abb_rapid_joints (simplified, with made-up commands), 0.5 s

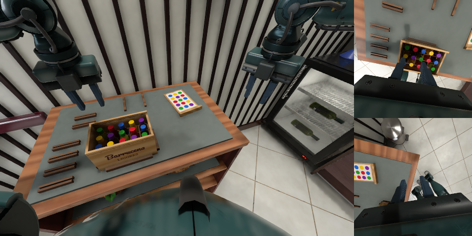R joints 128 40 -116 101 -67 86 -87, 455 -197 233, 5 -5 -100, -63 -78 1, 36. L joints 123 64 -103 120 -74 97 -100, 382 271 232, 8 3 -100, 43 -91 0, 40. Torso joints 387. Base. Head 5 45. Camera 111 7 467, 70 6 -71, 9 -100 0
T_ROB_R: MoveAbsJ [128.0,40.2,-116.4,101.4,-66.6,85.7,-87.3], v10, fine, tool0;
T_ROB_R: g_MoveTo 35.8;
T_ROB_L: MoveAbsJ [122.9,63.7,-102.9,119.6,-74.0,96.6,-99.8], v10, fine, tool0;
T_ROB_L: g_MoveTo 39.7;
Set_torso [386.8];
Set_base [0.0,0.0,0.0];
Set_head [5.0,45.1];

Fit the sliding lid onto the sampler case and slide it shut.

T_ROB_R: MoveAbsJ [119.7,16.9,-115.6,75.8,-65.9,84.2,-80.3], v300, fine, tool0;
T_ROB_L: MoveAbsJ [125.2,77.0,-102.0,121.7,-71.4,105.0,-109.0], v200, fine, tool0;
Set_base [-0.1,0.2,0.0];
Set_head [4.9,45.1];
